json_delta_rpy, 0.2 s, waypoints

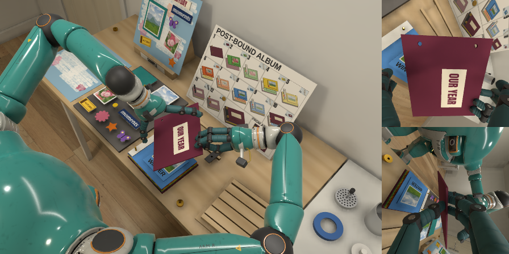R 460 -152 215, -55 78 -31, -26 20 95, 0, tips 0 -7 144, 12 8 146, -12 7 146. L 458 -43 192, 37 -37 -85, 60 -61 52, 126, tips 0 97 130, 12 -97 132, -12 -96 132. Base. Camera 46 -483 963, 46 41 -79, 67 -74 1

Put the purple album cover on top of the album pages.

{"right": {"position": {"x": 0.1, "y": -0.1, "z": 0.1}, "rotation": {"roll": 0.1, "pitch": 0.0, "yaw": 0.0}, "thumb": {"thumb_x": 0.0, "thumb_y": 29.4, "thumb_z": -19.5}, "index": {"index_x": 0.0, "index_y": -24.6, "index_z": -13.7}, "middle": {"middle_x": 0.0, "middle_y": -23.9, "middle_z": -14.0}}, "left": {"position": {"x": 8.9, "y": -2.4, "z": -10.1}, "rotation": {"roll": 0.8, "pitch": 1.4, "yaw": 0.5}, "index": {"index_x": 0.0, "index_y": 0.1, "index_z": 0.1}, "middle": {"middle_x": 0.0, "middle_y": 0.2, "middle_z": -0.3}}}
